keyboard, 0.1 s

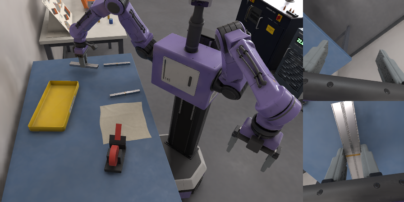R -367 787 1153, -1 100 0, -11 0 -99, 30. L 313 561 379, 0 100 0, 79 0 -61, 94. Base. Camera 844, 4 68 73, 100 -5 0

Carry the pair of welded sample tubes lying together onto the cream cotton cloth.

R> d1 r2 s23 q3 x30
